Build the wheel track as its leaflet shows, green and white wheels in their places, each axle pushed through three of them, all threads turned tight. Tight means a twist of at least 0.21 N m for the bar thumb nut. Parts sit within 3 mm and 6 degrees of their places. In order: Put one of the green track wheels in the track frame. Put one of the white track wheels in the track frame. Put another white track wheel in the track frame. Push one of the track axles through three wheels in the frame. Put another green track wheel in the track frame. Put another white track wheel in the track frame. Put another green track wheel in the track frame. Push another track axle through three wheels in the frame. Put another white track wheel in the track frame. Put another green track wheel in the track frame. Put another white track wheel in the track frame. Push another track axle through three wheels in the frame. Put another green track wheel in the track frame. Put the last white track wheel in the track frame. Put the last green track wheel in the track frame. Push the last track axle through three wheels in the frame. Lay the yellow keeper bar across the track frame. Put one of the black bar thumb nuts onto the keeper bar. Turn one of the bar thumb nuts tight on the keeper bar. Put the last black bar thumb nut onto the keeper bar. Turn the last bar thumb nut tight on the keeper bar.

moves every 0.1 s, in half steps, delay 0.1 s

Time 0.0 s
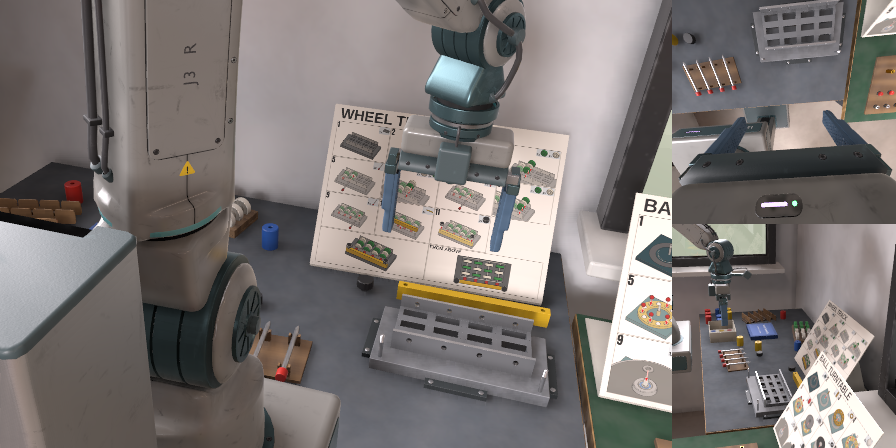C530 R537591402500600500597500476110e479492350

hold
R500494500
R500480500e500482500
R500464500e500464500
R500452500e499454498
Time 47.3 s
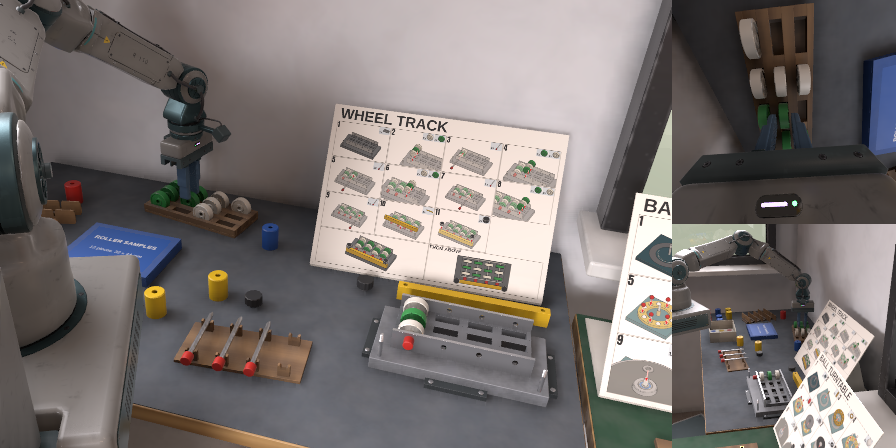C530 R438654536500600499460500409020e395551474

R500500500500500500486
hold
R500500500
hold
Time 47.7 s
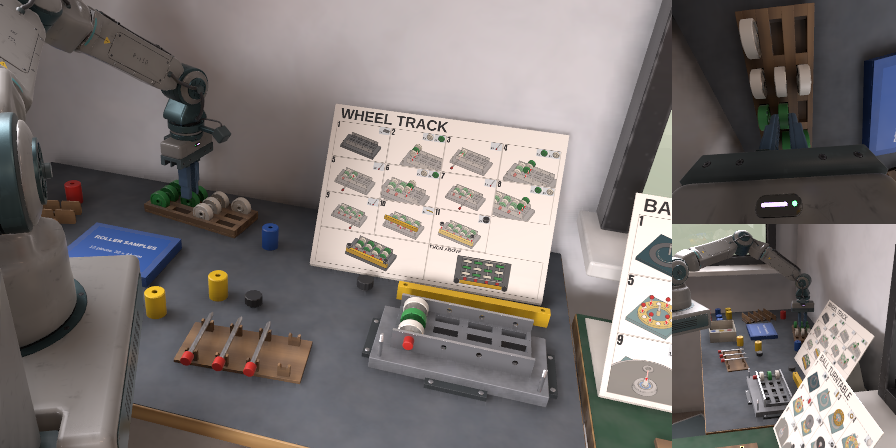C530 R438654536500600499460500409013e395551474

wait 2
R500484500
R502466499e490482492
R506436494
R517418485
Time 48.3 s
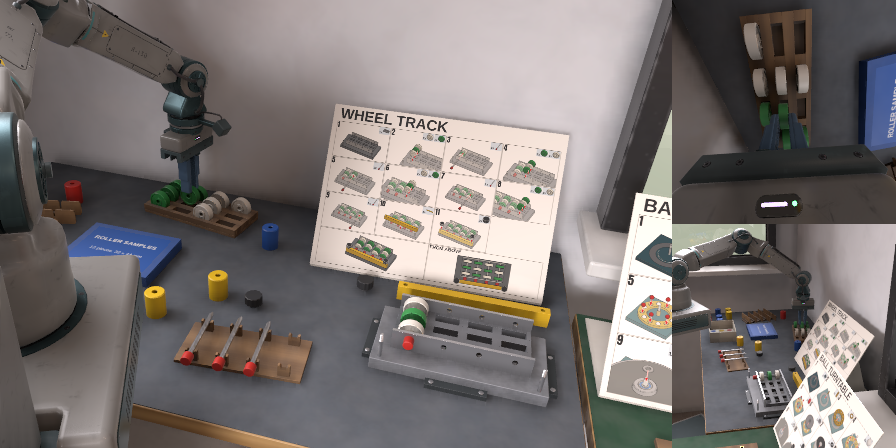C530 R438649536500600500460500409013e394549473

R546436460500498500500
R576472432500496500500
R592496417498496501500e535462495
R596498415498496501500e540468496
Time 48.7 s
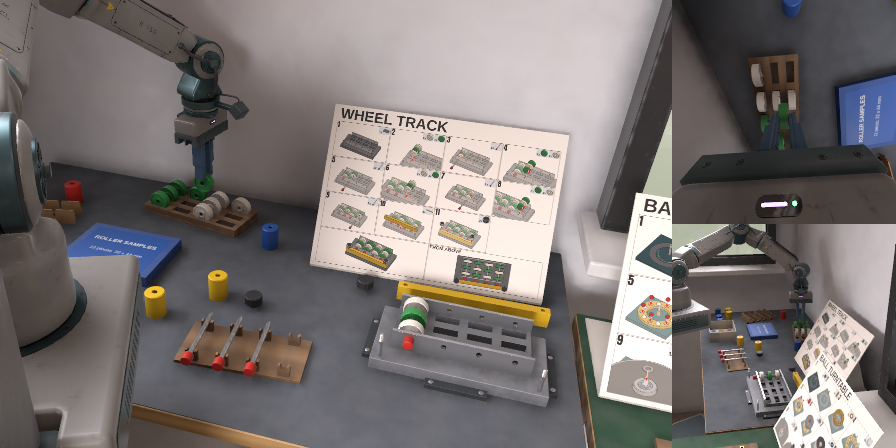C530 R449638526500600500461500408013e396538470

R596500412499496498500e546472498
R596500412499496498500e553472498
R597500414500496500500e560476498
R596500415500496500500
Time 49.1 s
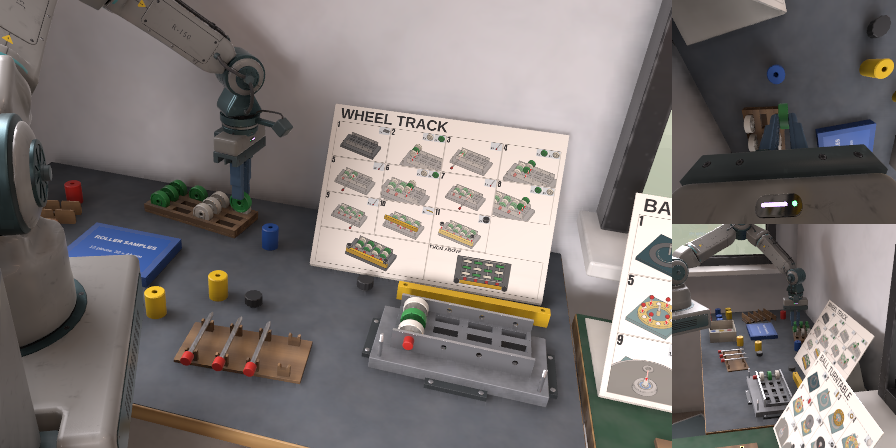C530 R470638508500600500464500407013e406531469

R595500413500496500500
R596498412497496499500
R596498412497496499500
R596500412500496500500e577494492
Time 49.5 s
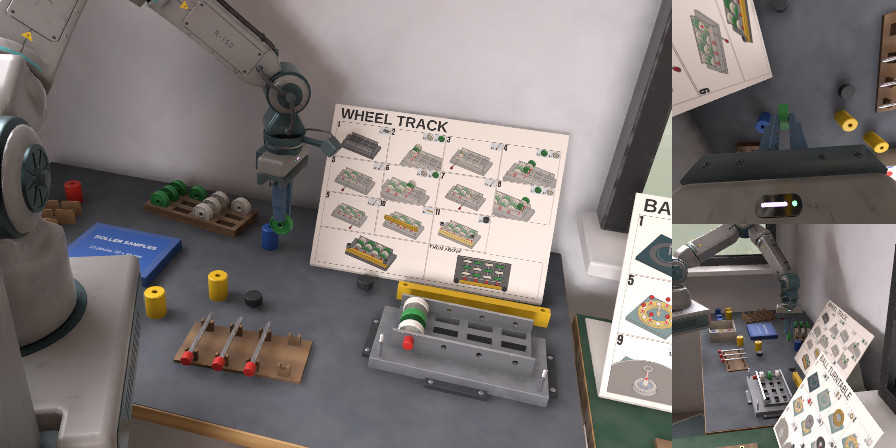C530 R490638489500600499467499406013e421527468

R595500413500496500500
R596500415
R596498415499496498500
R596498412
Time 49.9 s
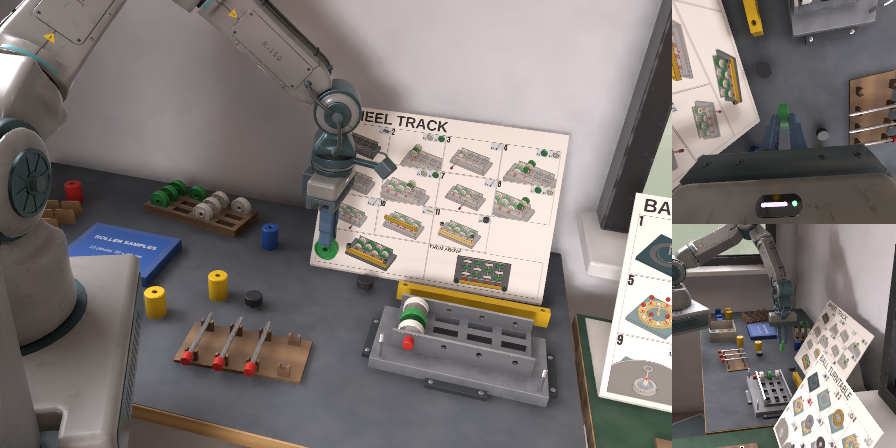C530 R510638471500600499469499405013e438526466

R596500412500496500500e586512475
R595500413500496500500e586518473
R596500415500496500500e585516466
R595498413500496500500e586518461
